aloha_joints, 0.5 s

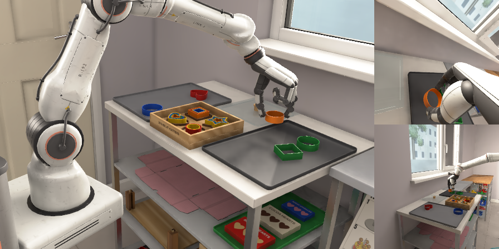R joints 20 19 91 -45 49 40, 676 -292 938, 1 -2 -100, 58 -82 2, 35, tips 21 28 177, 21 105 178, 9 62 98, -14 58 87, -31 57 79. Torso joints 384. Base. Camera -435 -804 1391, 72 57 -39, 63 -78 3
[0.352, 0.328, 1.583, -0.780, 0.853, 0.706, 0.25, 0.021, 0.028, 0.177, 0.021, 0.105, 0.178, 0.009, 0.062, 0.098, -0.014, 0.058, 0.087, -0.031, 0.057, 0.079, 0.384, 0.000, 0.000, 0.000]

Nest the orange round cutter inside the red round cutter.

[0.249, 0.051, 1.933, -0.863, 0.840, 0.863, 0.24, 0.021, 0.029, 0.177, 0.022, 0.104, 0.178, 0.009, 0.062, 0.103, -0.014, 0.057, 0.091, -0.030, 0.056, 0.082, 0.384, 0.000, 0.000, 0.000]
